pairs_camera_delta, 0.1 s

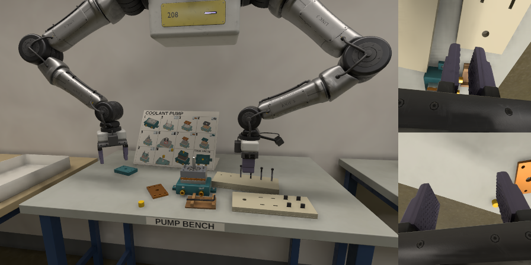R -319 94 780, 1 98 20, 89 -10 45, 72. L 167 121 713, 1 98 21, -16 21 -96, 15. Base. Camera 1240, -1 -98 -21

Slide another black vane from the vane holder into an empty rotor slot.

R: position x=+0 y=+0 z=+0 | L: position x=+48 y=+15 z=-12 rotation rx=+0.0 ry=+0.0 rz=-0.1 | base forward=+0 left=+0 turn_left=+0.0
